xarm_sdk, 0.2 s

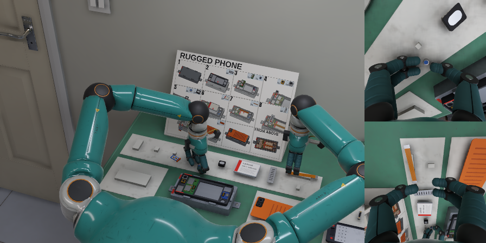R 554 -246 76, -1 1 -100, -100 -3 1, 25, tips 0 -21 130, 12 20 131, -12 21 131. L 524 62 3, 1 1 -100, -70 -71 -1, 16, tips 0 17 130, 12 -17 131, -12 -16 131. Base. Camera -754 -376 1331, 72 27 -64, 34 -94 -2
right.set_servo_cartesian([553.6, -246.5, 75.8, 179.7, 0.3, -88.2])
right.set_gripper_position(167)
right.move_thumb(0.0, -21.3, 129.8)
right.move_index(11.5, 20.3, 130.6)
right.move_middle(-11.5, 20.7, 131.1)
left.set_servo_cartesian([523.6, 61.8, 2.6, -179.4, 0.1, -44.8])
left.set_gripper_position(111)
left.move_thumb(0.0, 17.2, 129.7)
left.move_index(11.5, -16.6, 130.6)
left.move_middle(-11.5, -16.2, 131.2)
base.move(0.0, 0.0, 0.0)

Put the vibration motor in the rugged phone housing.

right.set_servo_cartesian([553.6, -246.5, 75.9, 179.7, 0.3, -88.2])
right.move_thumb(0.0, -21.5, 129.8)
right.move_index(11.5, 20.4, 130.5)
right.move_middle(-11.5, 20.8, 131.0)
left.set_servo_cartesian([523.3, 61.6, 2.6, -179.4, 0.1, -44.8])
left.set_gripper_position(77)
left.move_thumb(0.0, 12.2, 129.7)
left.move_index(11.5, -12.6, 130.6)
left.move_middle(-11.5, -11.2, 131.2)
base.move(-0.1, 0.1, 0.0)
